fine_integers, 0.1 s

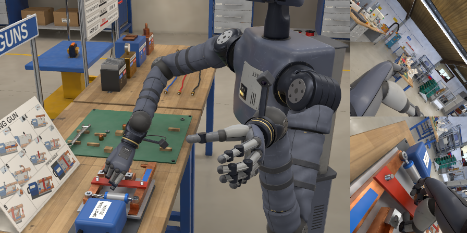R 503 -172 46, 36 -20 -91, 49 87 0, 25, tips 16 19 107, 16 75 108, 6 43 73, -10 40 62, -22 39 57. L 462 489 501, 100 7 4, 8 -99 -11, 96, tips 15 12 123, 21 -106 124, 4 -106 125, -13 -107 122, -28 -104 102. Base. Camera 737 1124 872, -30 -86 -41, -95 33 -1
50291,-17221,4582,6877,26389,-1499,2547,1627,1880,10675,1639,7506,10775,622,4349,7296,-977,4032,6187,-2155,3886,5743,46190,48872,50087,-20948,344,-21616,9600,1503,1195,12310,2111,-10565,12424,397,-10618,12530,-1256,-10691,12154,-2816,-10437,10222,0,0,0

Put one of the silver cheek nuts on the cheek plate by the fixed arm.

50136,-17111,5370,6884,26383,-1499,2557,1623,1893,10674,1648,7579,10768,622,4361,7374,-977,4032,6345,-2156,3900,5808,46180,48876,50084,-20946,345,-21617,9600,1501,1195,12310,2112,-10563,12425,397,-10616,12531,-1257,-10692,12153,-2816,-10436,10223,5,-7,3
